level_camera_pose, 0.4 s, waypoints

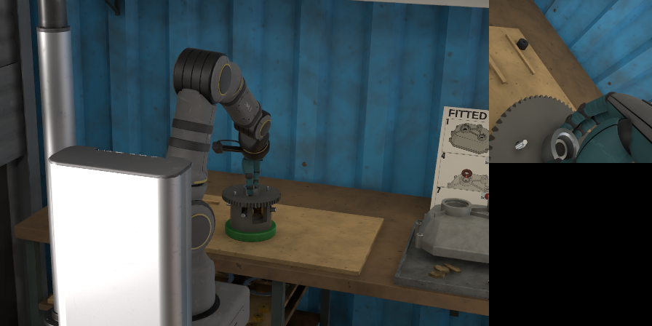R 27 637 1763, 1 100 1, 13 -1 99, 30, tips 13 17 105, 20 59 106, 5 60 105. Base. Camera 760, 1 31 95, 100 -2 0
R507659691501600501513499599030t500500500i500500500m500500500 B500500500

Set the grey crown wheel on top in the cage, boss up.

R507659691501600501513499599018t500499500i500501500m500501500
